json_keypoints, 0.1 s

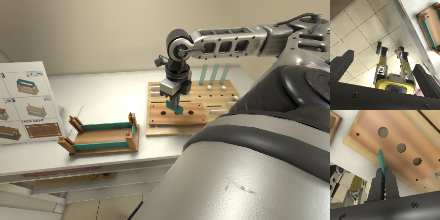R 282 -335 992, 0 0 -100, 7 -100 0, 4. L 365 171 1254, 0 0 -100, 0 -100 0, 110. Base. Head -49 48. Camera 91 -60 1334, 44 -51 -74, -76 -65 0
{"right": {"points": [282.5, -334.5, 1112.1, 281.2, -323.1, 992.1, 282.9, -346.7, 992.2]}, "left": {"points": [365.2, 171.0, 1374.1, 365.4, 106.0, 1254.1, 365.2, 236.0, 1254.1]}, "base": [0.0, 0.0, 0.000], "head": [-0.858, 0.840]}

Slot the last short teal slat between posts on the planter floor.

{"right": {"points": [322.3, -283.1, 1121.6, 322.9, -273.3, 1001.6, 321.4, -293.2, 1001.6]}, "left": {"points": [365.4, 171.3, 1373.9, 365.5, 106.2, 1254.0, 365.3, 236.2, 1253.9]}}
